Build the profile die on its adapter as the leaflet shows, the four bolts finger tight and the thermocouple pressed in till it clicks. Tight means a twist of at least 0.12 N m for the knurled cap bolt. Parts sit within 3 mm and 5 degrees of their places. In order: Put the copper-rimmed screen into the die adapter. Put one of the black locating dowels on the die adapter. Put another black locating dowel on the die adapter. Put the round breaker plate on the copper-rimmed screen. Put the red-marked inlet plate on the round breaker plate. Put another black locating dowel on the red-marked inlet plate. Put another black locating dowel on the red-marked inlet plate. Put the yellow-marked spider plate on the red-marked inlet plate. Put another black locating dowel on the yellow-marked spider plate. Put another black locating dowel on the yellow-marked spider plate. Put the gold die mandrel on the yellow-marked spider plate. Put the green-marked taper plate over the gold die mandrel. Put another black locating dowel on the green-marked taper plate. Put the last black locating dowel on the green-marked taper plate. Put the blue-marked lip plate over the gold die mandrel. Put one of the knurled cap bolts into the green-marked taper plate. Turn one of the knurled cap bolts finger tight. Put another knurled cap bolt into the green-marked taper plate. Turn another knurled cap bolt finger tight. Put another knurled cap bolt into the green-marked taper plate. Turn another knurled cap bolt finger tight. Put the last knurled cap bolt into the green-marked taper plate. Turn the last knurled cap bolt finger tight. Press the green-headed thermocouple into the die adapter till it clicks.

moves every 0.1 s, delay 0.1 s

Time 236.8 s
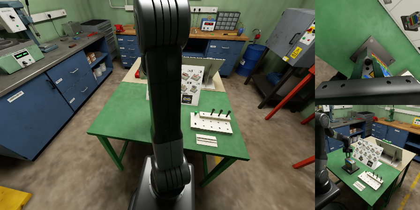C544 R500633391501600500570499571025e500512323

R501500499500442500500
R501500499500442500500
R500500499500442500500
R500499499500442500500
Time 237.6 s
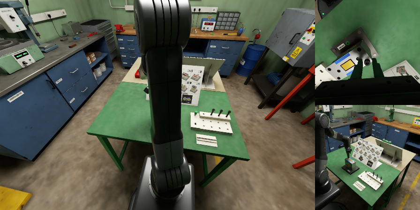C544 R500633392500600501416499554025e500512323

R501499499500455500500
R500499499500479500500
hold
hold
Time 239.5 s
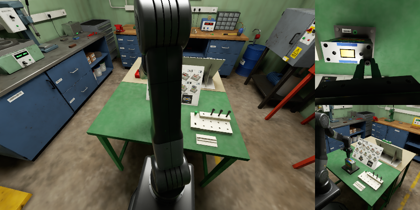C544 R500633391500600501400500504016e500512323

R500500499501553500500
R500500499500558500500
R500500499500558500500
R500500499500558500500
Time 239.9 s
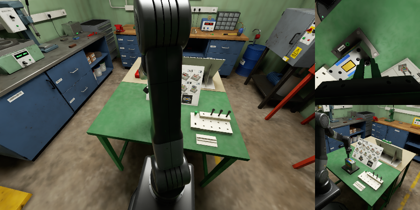C544 R500633391500600501434500575016e500512323

R500500499500558500500
R501500499500558500500
R501500499500559500500
R501500499500559500500
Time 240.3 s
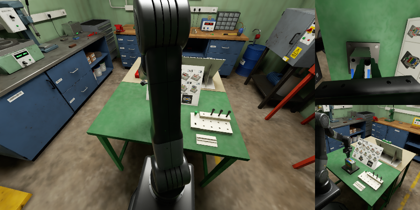C544 R500633392501600500517500599016e500512323

R501500498501558500500
R500500498501558500500
R500500498500558500500
R500500498500558500500
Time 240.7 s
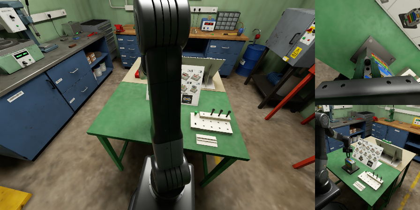C544 R500633392501600500587499549016e500512323

R500500498500559500500
R500500498500559500500
R500500498500558501500
R500500498500558501500
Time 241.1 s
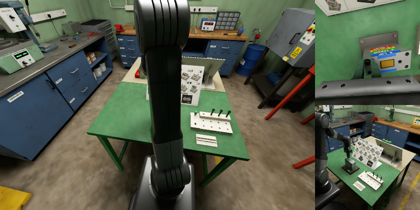C544 R500633392500600499593499463016e500512323

R500500498500558500500
R500500498500558500500
R499500498500559500500
R499500498500559500500
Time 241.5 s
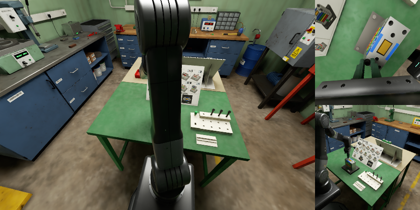C544 R500633391499600499530500405016e500512323

R499500499500558500500
R499500499501558500500
R499500499501558500500
R500500499500558501500
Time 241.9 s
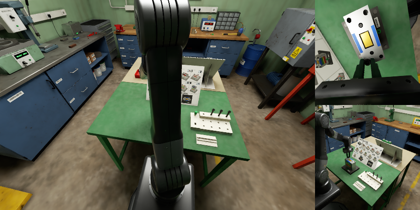C544 R500633392500600500455500411016e500512323

R500500499500545501500
R500499499500522500500
hold
hold
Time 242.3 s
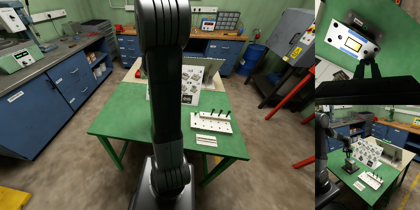C544 R500633391499600500411499455016e500512323

R500499499501500500514
R500499499501500500508
R500499499500500500500
hold
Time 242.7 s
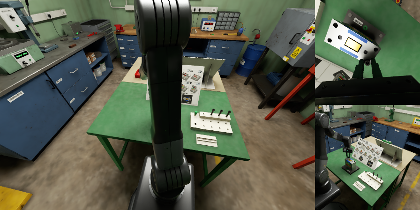C544 R500633392499600501411500455029e501512323

R500500499
hold
R500500499500496500500
R500499499500475500500
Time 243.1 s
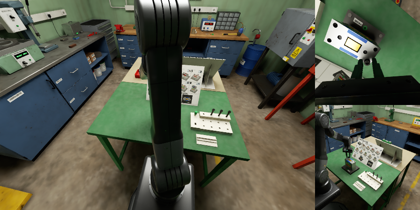C544 R500633391499600501411500455024e500512323

R500499499500453500500
R500499499500444500500
R501500499500442500500
R501500499500442500500
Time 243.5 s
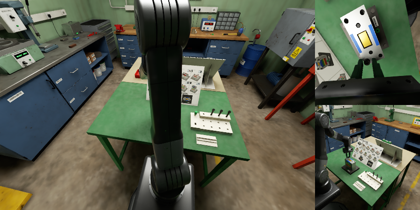C544 R500633391499600500460500408024e500512323

R500500499499442500500
R500499499499442500500
R501499500500441500500
R501499499500441500500
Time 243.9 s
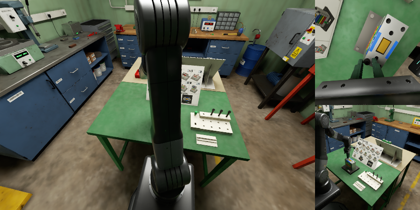C544 R500633391500600499546499411024e500512323

R500500499500442500500
R500500499500442500500
R501499499499442500500
R501499499499442500500
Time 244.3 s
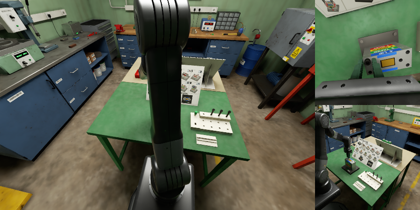C544 R500633391500600499598499480024e500512323

R500500500500442500500
R500500499500442500500
R500499499500441500500
R501499500500441500500
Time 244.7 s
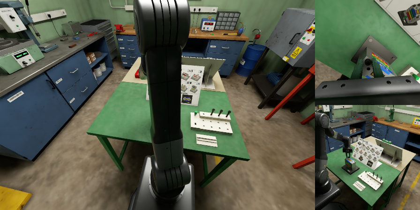C544 R500633391501600499584500554024e500512323

R501499500500442500500
R500500499500442500500
R500500499500442500500
R500499499500442500500
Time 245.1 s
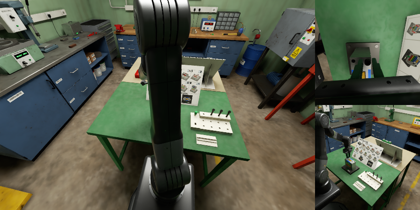C544 R500633391501600500500500600024e500512323

R501499499500442500500
R501500499500442500500
R500500499500441500500
R500499499500441500500
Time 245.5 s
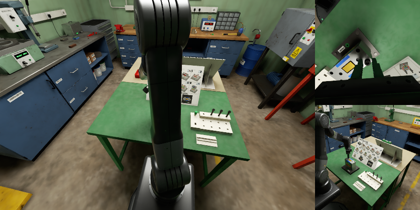C544 R500633392500600501430499571024e500512323

R500499499500446500500
R500500499500467500500
R500500499500488500500
hold
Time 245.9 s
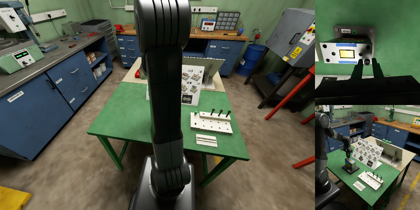C544 R500633391500600501400500506024e500512323

hold
R501499499500501500489
hold
hold
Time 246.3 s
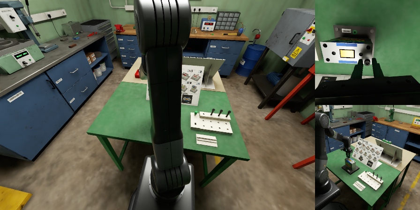C544 R500633391500600501400500504024e500512323

R500500500
R500500500500504500500
R500500500500524500500
R500500500500546500500
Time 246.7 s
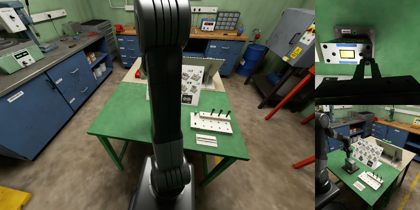C544 R500633391500600501400500507016e500512323

R500500500501557500500
R500500500501558500500
R500500499501558500500
R501500499500558500500
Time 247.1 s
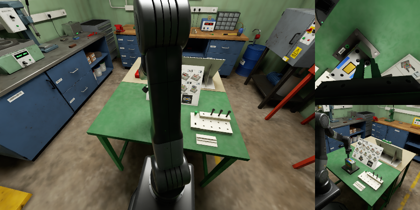C544 R500633392501600501443500582016e500512323

R501500499500558500500
R501500499500559500500
R501500499500559500500
R501500498500558500500
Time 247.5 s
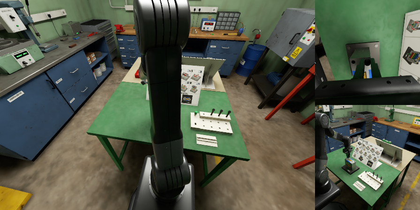C544 R500633392501600500528500596016e500512323

R501500498501558500500
R501500498500558500500
R500500498500558500500
R500500498500559500500
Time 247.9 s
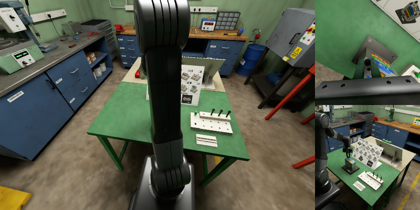C544 R500633392501600500592500539016e500512323

R500500498500559500500
R500500498500558500500
R500500498500558500500
R500500498500558500500
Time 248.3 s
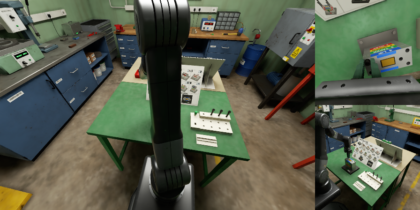C544 R500633392500600499588499453016e500512324

R499500498500558500500
R499500498500559501500
R499500498501559501500
R499500498501558500500
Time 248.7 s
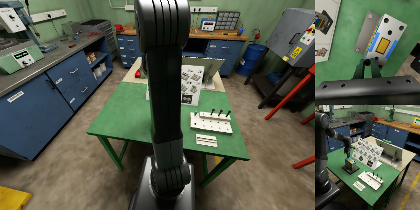C544 R500633392500600499530499405016e500512324

R499500499500558500500
R499500499500559501500
R499500499501559501500
R499500499501554500500
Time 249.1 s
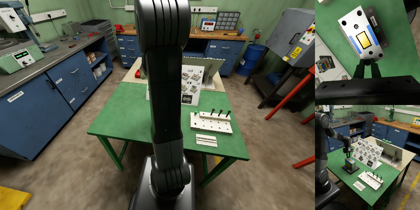C544 R500633391499600500436500423016e500512324

R499500499500533500500
R499500499500512500500
hold
hold
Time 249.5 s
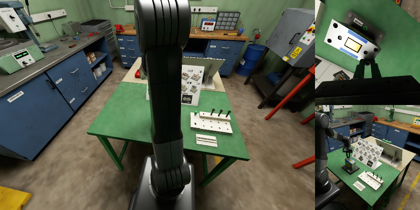C544 R500633391500600501410500456016e500512323

R499500499500499501515
R499500499500499501508
hold
hold
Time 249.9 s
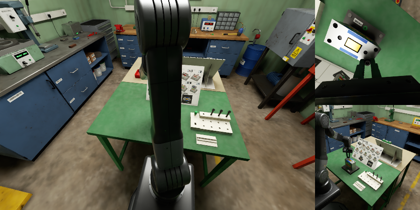C544 R500634391499600501410499456026e500512323

R500499499500496500500
R501499499500477500500
R501499500500457500500
R500500500500448500500
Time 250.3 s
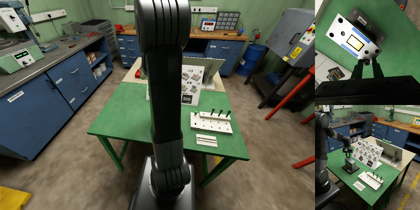C544 R500633391499600500424499435024e500512323

R500500499500447500500
R500499499500447500500
R501499499500446500500
R500499499500446500500
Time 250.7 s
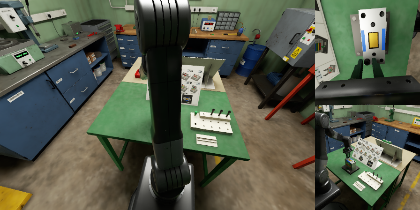C544 R500633391499600500494500400024e500512324

R500500499500446500500
R500500499499446500500
R501499499499447500500
R501499500500447500500
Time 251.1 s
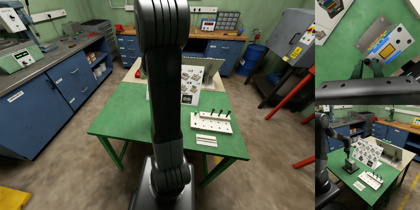C544 R500634391500600499569499428024e500512324

R501500499500446500500
R500500499500446500500
R500499499500447500500
R500499499500447500500
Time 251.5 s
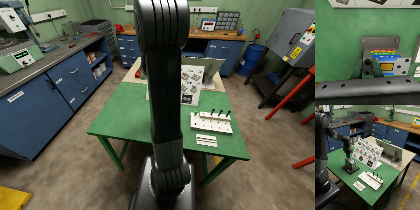C544 R500634391500600499600500501024e500512324

R501500499500446500500
R501500500500446500500
R500499500500450500500
R500499499500469500500
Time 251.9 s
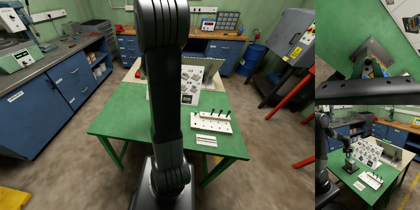C544 R500634391501600500575500566024e500512324

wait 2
R501500499500500500500
hold
R500499499
R500499499500500500476
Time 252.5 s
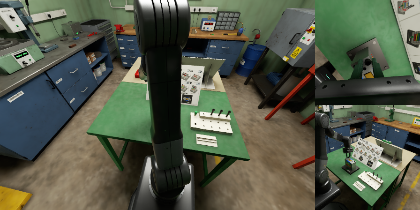C544 R500634391501600500554500584024e500512323

hold
hold
hold
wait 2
R500500499500504500500
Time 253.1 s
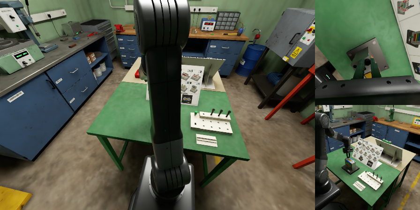C544 R500633391501600500554500584015e500512323

R500500499500523500500
R500500499500543500500
R500500499500552500500
R500500499500554500500
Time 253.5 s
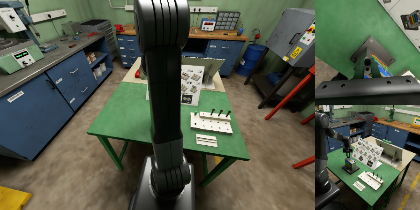C544 R500634391501600499585500553015e500512324

R500500499500555500500
R500500499500555500500
R500500499500554500500
R500500499500554500500
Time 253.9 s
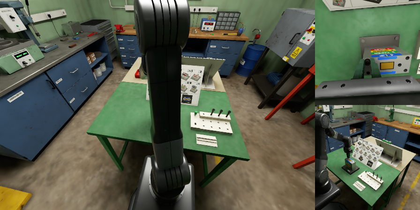C544 R500634391500600499596500473015e500512324

R500500499500554500500
R500500499500554500500
R500500499500554499500
R500500499500553499500
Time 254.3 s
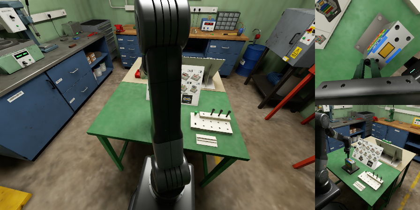C544 R500634392499600499555500416015e500512324

R500500499500548500500
R500500499501543500500
R500499499501541500500
R500499499500540500500
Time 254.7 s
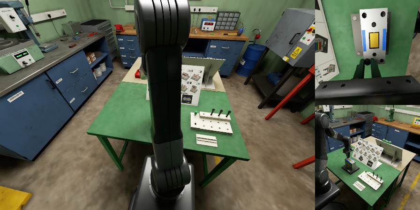C544 R500634392499600500478500402015e500512324

R501499498500540500500
R501499498500541500500
R500499498500540500500
R500499498500537500500
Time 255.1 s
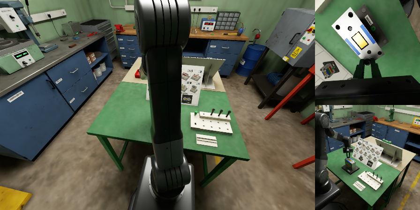C544 R500634392499600500426500432016e500512323

R500500498500523500500
hold
R500500499500502500500
hold
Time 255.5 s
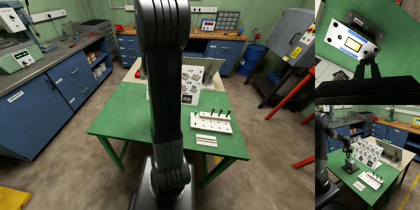C544 R500634392500600501411500455015e500512323

hold
R500500499500500500514
R500500499500500500509
hold
hold
